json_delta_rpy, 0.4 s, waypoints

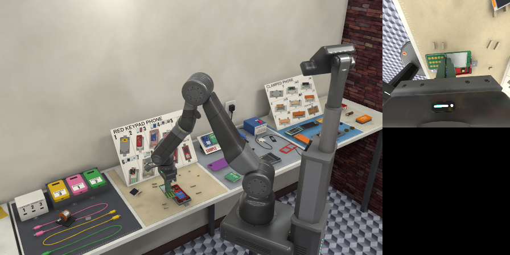R 480 43 896, 0 1 -100, 84 -54 0, 2. Base. Camera -327 1117 1931, 47 -75 -47, -86 -52 -3

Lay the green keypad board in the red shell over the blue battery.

{"arm": {"position": {"x": -17.6, "y": -54.6, "z": -4.6}, "rotation": {"roll": -0.4, "pitch": 0.1, "yaw": 5.1}, "grip": 0.00}, "base": {"forward": 0.0, "left": 0.2, "turn_left": 0.0}}
